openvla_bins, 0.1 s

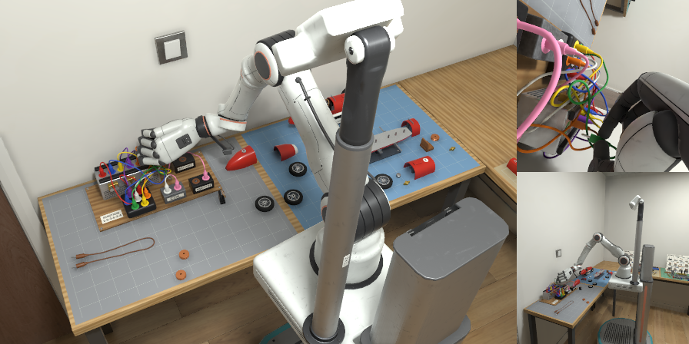R -342 -76 1638, -81 -8 58, -49 62 -61, 0, tips 25 52 155, 26 78 157, 9 64 89, -14 61 79, -31 59 72. Base. Camera 1269, -1 -69 -73

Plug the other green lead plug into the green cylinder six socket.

128 132 132 128 128 128 0 128 128 128 128 128 128 128 128 128 128 128 128 128 128 128 128 128 128
